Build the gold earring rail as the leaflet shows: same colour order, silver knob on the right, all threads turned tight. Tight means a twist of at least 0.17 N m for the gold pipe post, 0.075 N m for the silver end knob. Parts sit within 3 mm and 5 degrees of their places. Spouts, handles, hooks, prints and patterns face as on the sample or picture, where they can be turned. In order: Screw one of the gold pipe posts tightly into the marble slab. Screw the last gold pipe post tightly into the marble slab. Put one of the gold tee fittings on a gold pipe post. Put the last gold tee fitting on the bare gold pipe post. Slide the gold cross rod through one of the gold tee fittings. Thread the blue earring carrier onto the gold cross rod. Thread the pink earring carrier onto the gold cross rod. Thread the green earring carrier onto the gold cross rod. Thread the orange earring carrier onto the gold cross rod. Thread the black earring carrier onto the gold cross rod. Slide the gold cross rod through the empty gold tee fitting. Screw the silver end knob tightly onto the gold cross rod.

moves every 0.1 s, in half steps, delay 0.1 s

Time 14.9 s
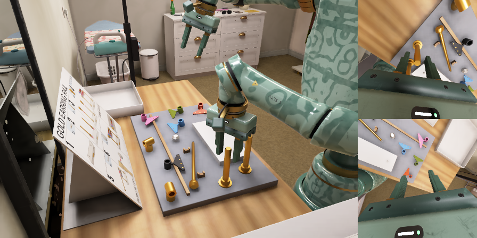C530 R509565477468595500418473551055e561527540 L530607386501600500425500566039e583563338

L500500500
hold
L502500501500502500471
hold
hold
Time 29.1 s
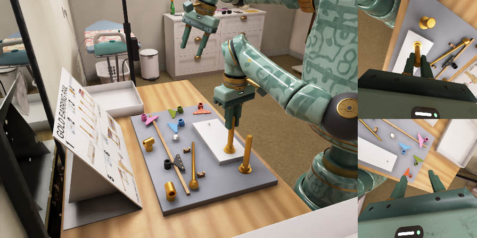C530 R509565477468595500418473551055e561527540 L537604416500600500410500456016e580564359

L502498501503568499500
L502498501503526499500
hold
hold
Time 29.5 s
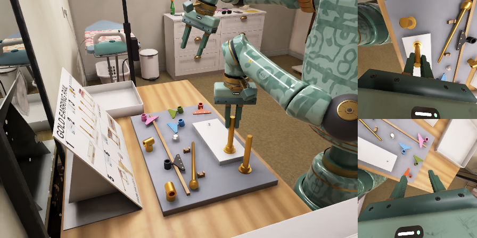C530 R509565477468595500418473551055e561527540 L537604416500600500400500506016e580564360

L502498501503454499510
L502498501503406499500e497496496
L500500500501386498500
L501500498501384498500
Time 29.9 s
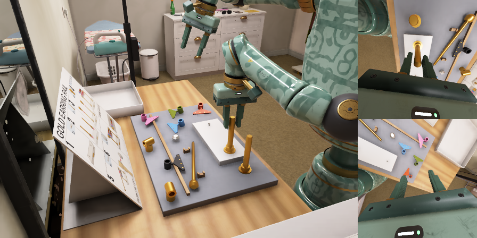C530 R509565477468595500418473551055e561527540 L537603416500600501403501474026e580564359

L501500498498384499500
L500500500498386499500e495492496
L500498500500384500500
L502498501500384500500
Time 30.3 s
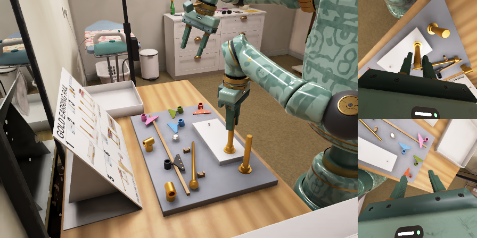C530 R509565477468595500418473551055e561527540 L537604416501600501455501411026e579562358

L502498501498386499500
L500500500499386497500e495490496
L501500498501384498500
L501498498500382500500
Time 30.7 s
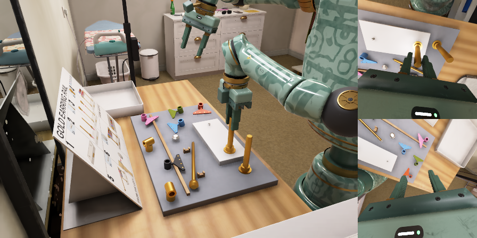C530 R509565477468595500418473551055e561527540 L537604416501600501536501407026e577559356

L500498500498384499500
L502500501498386499500e495490497
L500498500500384500500
L501500498500384500500
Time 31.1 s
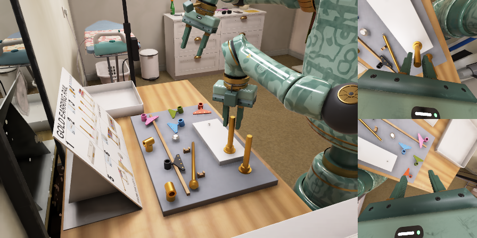C530 R509565477468595500418473551055e561527540 L537603416501600501594500465026e576557355

L500498500501386498500
L502498501501386498500
L502498501499384497500e495490497
L500500500499384497500
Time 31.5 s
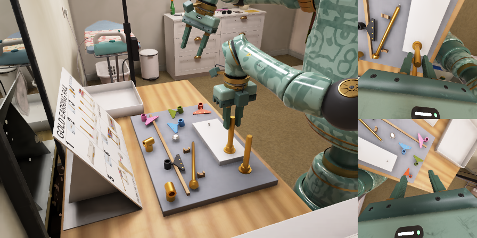C530 R509565477468595500418473551055e561527540 L537603416500600501589499546026e574553353

L500500500500384500500
L501498498500384500500
L501498498498384499500
L502500501499384497500e496486498
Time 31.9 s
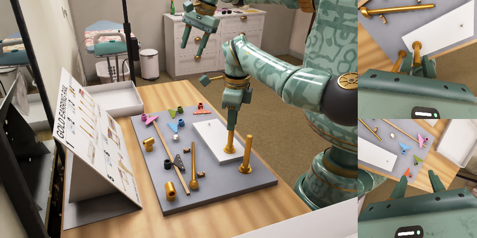C530 R509565477468595500418473551055e561527540 L537603416500600501524499597026e573550352

L502500501501386498500
L502500501500384500500
L501498498500384500500
L500498500500394500500
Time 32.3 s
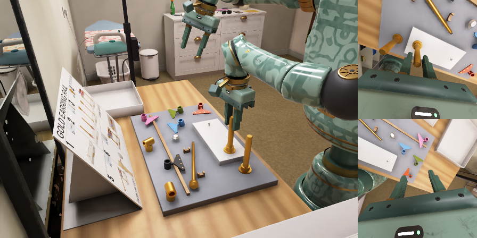C530 R509565477468595500418473551055e561527540 L538604416501600501443500582026e572547352

L500498500500432500500
L500498500500474500500
hold
L501500498500500500500
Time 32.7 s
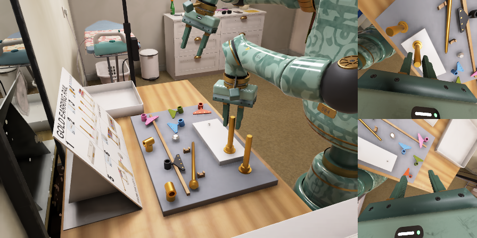C530 R509565477468595500418473551055e561527540 L537603416500600501410500544026e571544351

hold
L502500501500508500486
L502498501500544500500e504514502
L500498500500582500500
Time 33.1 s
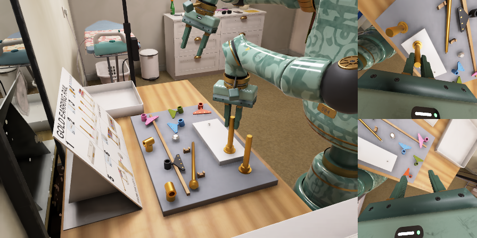C530 R509565477468595500418473551055e561527540 L537604416500600501413500549016e571544351

L500498500502604501500
L500498500502608501500
L500498500502608501495
L500498500502602501500
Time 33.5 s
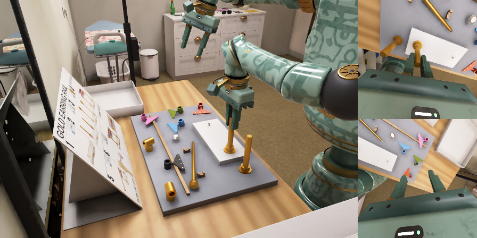C530 R509565477468595500418473551055e561527540 L537604416501600501468499595016e572548352

L500498500502578501500e507516503
L502498501502552501500
L502498501502538501500
L500498500502536501500
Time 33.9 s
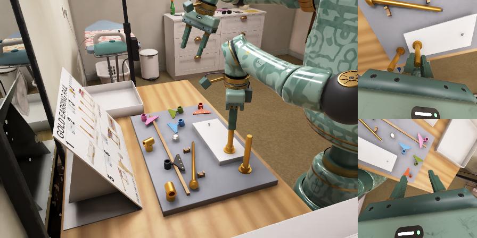C530 R509565477468595500418473551055e561527540 L537604416501600500519499598016e573550353

L500498500502536501500
L502498501502540501500
L502498501502564501500
L502498501502586501500
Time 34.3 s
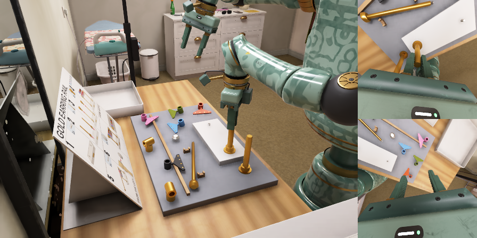C530 R509565477468595500418473551055e561527540 L537604416501600500547499588016e573551353

L502498501502576501500e508518502
L501498503502552501500
L502498501503538499500
L502498501504536500500
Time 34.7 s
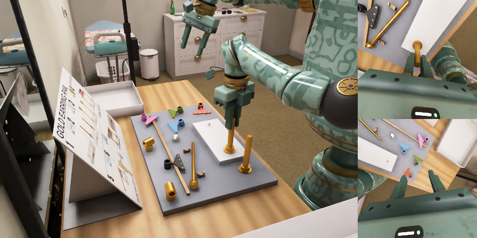C530 R509565477468595500418473551055e561527540 L537604416501600500583499556016e574553354

L502498501502536501500
L502498501502540501500
L502498501503564499500
L502498501503586499500
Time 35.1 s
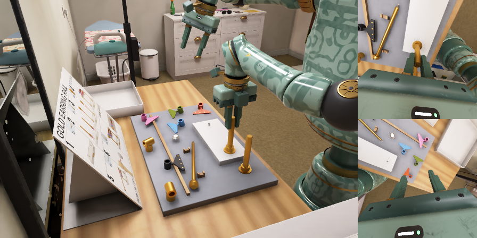C530 R509565477468595500418473551055e561527540 L537604416501600500594499534016e575554354

L502498501502576501500
L502498501503552499500
L502498501503538499500
L502498501503536499500
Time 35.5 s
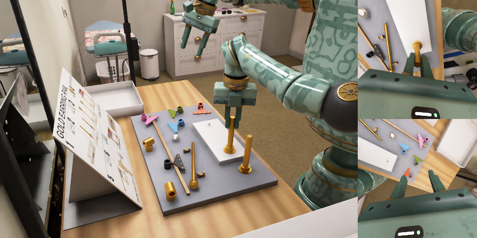C530 R509565477468595500418473551055e561527540 L537604416501600500599499484016e575556354

L502498501503536499500e505512503
L502498501502540501500
L502498501502564501500
L502498501502590501500
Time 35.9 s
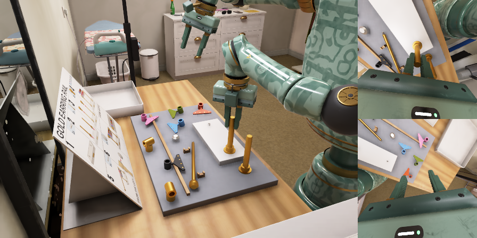C530 R509565477468595500418473551055e561527540 L537604416500600501591500458016e576557355

L502498501502604501500
L502498501502608501500e510514507
L502498501502608501500
L502500501503608499500
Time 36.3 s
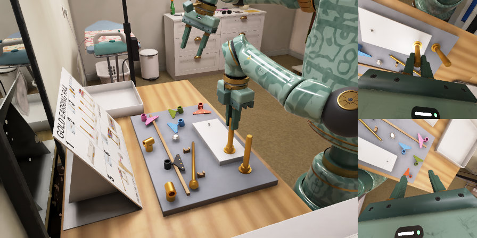C530 R509565477468595500418473551055e561527540 L537604416500600500532500405016e577559356

L502500501503606499500
L502500501502608501500e508516506
L502500501502608501500
L502498501503608499500
